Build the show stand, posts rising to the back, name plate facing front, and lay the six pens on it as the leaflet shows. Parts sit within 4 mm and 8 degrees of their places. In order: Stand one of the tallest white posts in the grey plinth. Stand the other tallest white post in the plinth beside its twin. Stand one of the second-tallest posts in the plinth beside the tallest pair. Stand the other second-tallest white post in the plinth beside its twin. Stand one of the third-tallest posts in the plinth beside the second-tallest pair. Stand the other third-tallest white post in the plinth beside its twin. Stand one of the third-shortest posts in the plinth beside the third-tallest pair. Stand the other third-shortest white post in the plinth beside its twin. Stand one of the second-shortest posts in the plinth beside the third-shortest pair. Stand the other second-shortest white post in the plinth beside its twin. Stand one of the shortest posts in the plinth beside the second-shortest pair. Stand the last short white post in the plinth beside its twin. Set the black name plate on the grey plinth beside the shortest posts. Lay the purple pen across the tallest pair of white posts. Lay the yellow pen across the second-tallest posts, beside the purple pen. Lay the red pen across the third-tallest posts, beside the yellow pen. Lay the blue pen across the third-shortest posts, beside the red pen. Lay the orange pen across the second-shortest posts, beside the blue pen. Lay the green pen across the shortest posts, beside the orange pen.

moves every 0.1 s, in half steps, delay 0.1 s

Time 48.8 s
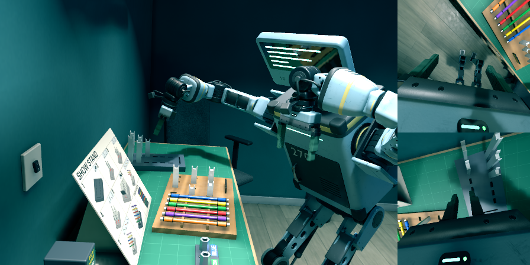C515 R463608619465594499496500600026e524566681 L576579499500600500448500585110e634543451

R548502401499506498500e467476445
R550506400499506498500e466476434
R550510400500506500500e468474431
R548516401500506500500
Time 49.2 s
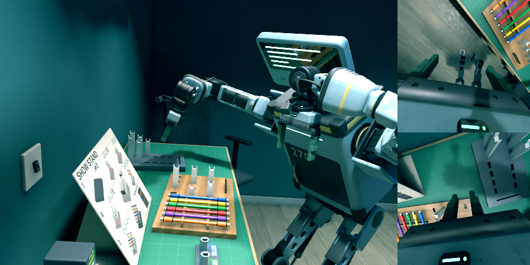C515 R474609597466594501501500600026e517560667 L576580499500600500448500585110e634543451

R548522404499506498500
R545530411499504498500
R537534425
R526536450498502501500
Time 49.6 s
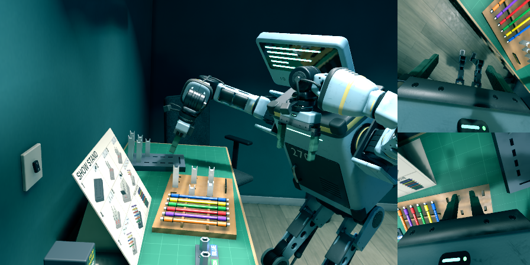C515 R483614578466594502505499600026e511559651 L576579499500600500448500585110e634543451

R515532470
R506520487
R501508497
hold
